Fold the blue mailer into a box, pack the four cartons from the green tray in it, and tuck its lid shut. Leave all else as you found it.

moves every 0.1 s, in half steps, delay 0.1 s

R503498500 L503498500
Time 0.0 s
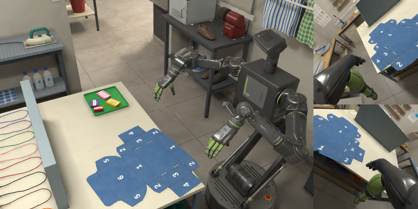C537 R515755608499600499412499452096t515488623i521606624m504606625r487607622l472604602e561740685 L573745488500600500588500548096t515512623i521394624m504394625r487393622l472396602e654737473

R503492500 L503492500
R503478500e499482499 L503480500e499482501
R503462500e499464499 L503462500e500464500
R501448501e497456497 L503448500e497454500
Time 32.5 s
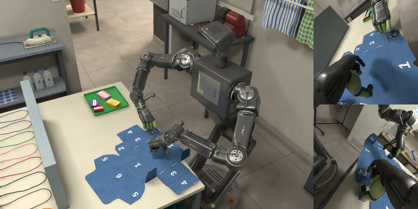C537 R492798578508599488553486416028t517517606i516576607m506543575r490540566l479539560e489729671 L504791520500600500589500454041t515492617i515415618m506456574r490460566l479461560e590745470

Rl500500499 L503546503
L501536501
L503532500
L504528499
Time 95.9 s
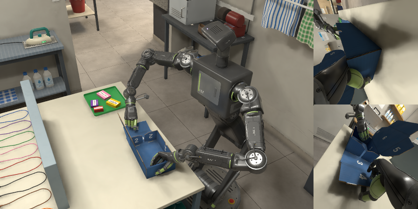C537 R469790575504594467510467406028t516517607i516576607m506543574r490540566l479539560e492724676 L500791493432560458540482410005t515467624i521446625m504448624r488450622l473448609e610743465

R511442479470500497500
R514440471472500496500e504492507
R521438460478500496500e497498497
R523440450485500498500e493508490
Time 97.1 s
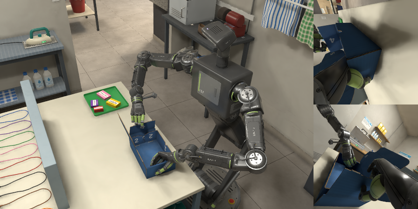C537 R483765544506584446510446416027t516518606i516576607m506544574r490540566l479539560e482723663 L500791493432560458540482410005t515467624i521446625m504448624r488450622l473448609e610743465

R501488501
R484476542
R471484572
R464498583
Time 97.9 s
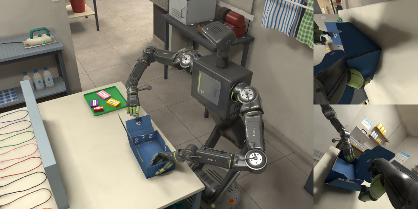C537 R471764570507587450514450415039t516512614i515587620m506543574r490540566l479539560e493720679 L500791493432560458540482410005t515467624i521446625m504447624r488450622l473448609e610743465

R467510580520480504500t500476513i500520510
R469510579522478507500t499480505
R467510578522476507500t500489500i500506499
R468510575524476506500t499495499i500503499e495490497
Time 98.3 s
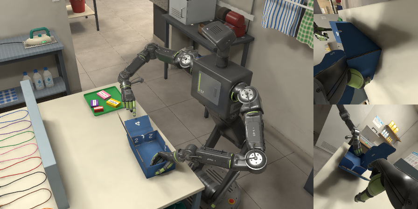C537 R464767588510593466531464412070t516489623i515604624m506543574r490540566l479539560e495717681 L500791493432560458540482410005t515467624i521446625m504447624r488450622l473448609e610743465

R474508564521480505500
R480506550517486504500
R493504528510492502500
R500500508
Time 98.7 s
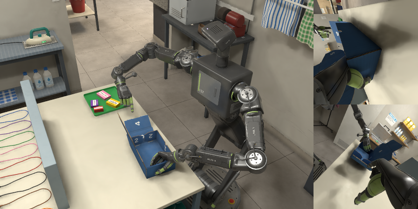C537 R460768598511596476539474412072t515487623i515605624m506543574r490540566l479539560e494716681 L500791493432560458540482410005t515467624i521446625m504447624r488450622l473448609e610743465

hold
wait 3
R503498497
R503498495
hold
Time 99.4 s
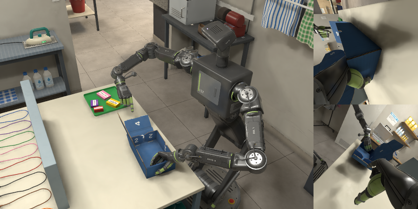C537 R460768597510597476539474412072t515487623i515606624m506543574r490540566l479539560e494716681 L500791493432560458540482410005t515467624i521446625m504447624r488450622l473448609e610743465

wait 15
Ri501500500m500500502
Ri503500500m499503518r500499508l500499503
Ri504500500m498522540r498507535l501497519
Ri505501500m498544545r495538553l498517543
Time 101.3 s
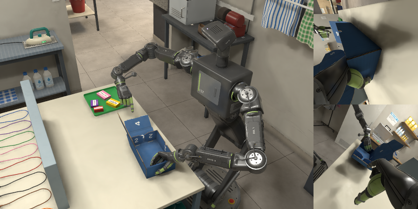C537 R460768597510597476539474412072t515487623i517605624m506544585r490539571l479538562e494716681 L500791493432560458540482410005t515467624i521446625m504447624r488450622l473448609e610743465

Rm499554532r495562545l493553543
Rm500543512r497554522l490564523
Rr502529503l495544502
Rm500510499r502514498l499521493
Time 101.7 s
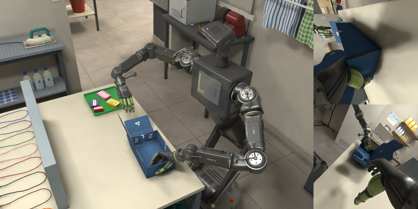C537 R460768597510597476539474412096t515487623i521606624m504600626r485597624l472592608e494716681 L500791493432560458540482410005t515467624i521446625m504447624r488450622l473448609e610743465

R503500500t500504501i500495502m500498500r502502498l501504498
R510524493489500494500t500505502i500494502
R521554484474500489500t500508501i500491501m500495500l500498501
R524568470465502485500t500507501m500495500r500496500
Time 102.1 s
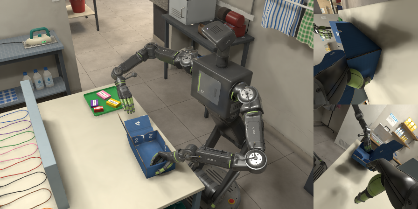C537 R462772596513595471539468414096t515491624i521601626m504601626r488601622l472600604e494718680 L500791493432560458540482410005t515467624i521446625m504447624r488450622l473448609e610743465

R522564462465502485500t500505501i500496500m500495500r500495500l500497502
R521538454465500485500t500502500i500496500m500495500r500495500l500495503
R523506450465500485500t500504500i500495500m500495500r500495500l501492503e495548480
R527480443468500485500t500506499m500495500r500495500l501496502e502550485
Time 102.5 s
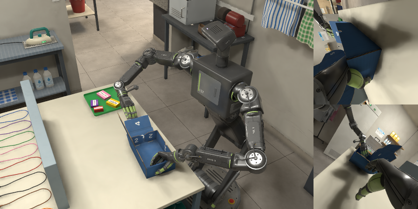C537 R467782585525579444532439427081t515498625i521593625m504595625r488595622l472595607e492728675 L500791493432560458540482410005t515467624i521446625m504447624r488450622l473448609e610743465

R532468434474500489500t500507499i500495500m500495500r500495500l500496502e509554486
R534464430483500493500t500508499i500495500m500495500r500495500l500495501e508548485
R534470430t500503500i500495500m500495500r500495500l500492501e505542482
R532482431t500504500i500495500m500495500r500495500l500496500e503542476
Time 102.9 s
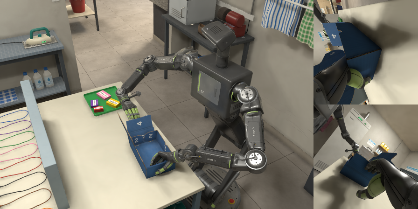C537 R473776572529570435528428436067t515506624i521588625m504589625r488590622l473588610e493739672 L500791493432560458540482410005t515467624i521446625m504447624r488450622l473448609e610743465

R531496435t500501500i500499500m499500500r500496500l500500499e503546470
R526500445495500497500t501510500i500496500m500499500e506548471
R523494450488500495500t500501500i500501500r499500500e512550471
R522494453493502498500t500499500i500501500r500501500l500501500e507538472
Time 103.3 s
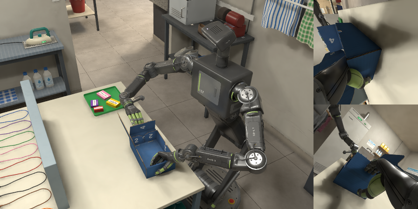C537 R480774557530566432527425439057t515512625i521583625m504585625r488585622l473587609e495749665 L500791493432560458540482410005t515467624i521446625m504447624r488450622l473448609e610743465

R524498452507500505500e496520471
R521504454522500510500e482498473
R516510464530500513500e471476480
R511512477532502517500
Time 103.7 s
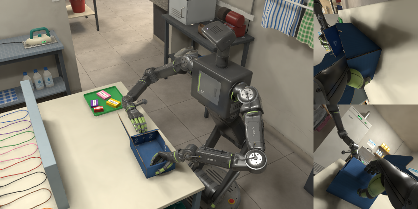C537 R483775549527574438530433432061t515509624i521585625m504584625r488586622l472588609e491749660 L500791493432560458540482410005t515467624i521446625m504447624r488450622l473448609e610743465

R511512485528506523500m500501501r500498500l500499500
R509512489527508527500t500505500i500497500m500499500
R507512493523510528500t500510500i500495500m500497500r500497500l500497500
R504510496520510531500t501518498i500491499m500495499
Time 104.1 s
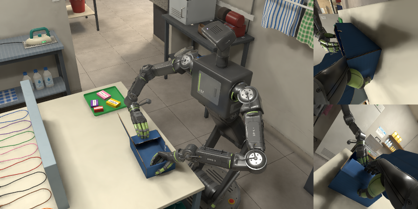C537 R485778546511589455536454419059t515511624i521584625m504584625r488584622l473587609e486741659 L500791493432560458540482410005t515467624i521446625m504447624r488450622l473448609e610743465

R503510497518508532500r500494500l500495500
R502512496517508533500t501510499i500493500m500496500r500493500l500494500
R502512496517506533500t500505499r500493500l500493500
R499514496515504535500t500502500i500497500l500496500
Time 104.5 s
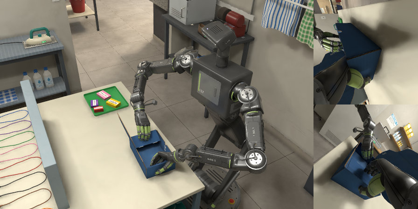C537 R484781546483593468539477411045t516519624i521579625m504579625r488577622l472579609e483737657 L500791493432560458540482410005t515467624i521446625m504447624r488450622l473448609e610743465

R497514497512504535500t500504500i500496500m500497500r500496500l500496500
R494514500508504536500t500504500r500497500l500497500
R493512504504504537500t500505500i500496500m500497500r500497500l500497500
R490510507496504538500i500496500m500497500r500497500l500497500
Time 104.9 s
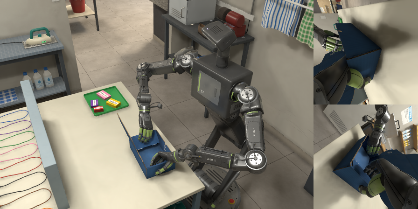C537 R482784546461589475541492409041t516521624i521577625m504576625r488573622l472575609e484740655 L500791493432560457540482410005t515467624i521446625m504447624r488450622l473448609e610743465

R488508508491502538500t500504500i500495500r500497500
R485508511484502533500i500494500m500497500l500498500
R485506511477504528500t500503499r500498500l500498500
R487506512475504523500t500503499i499493499m500498500r500498500l500497500
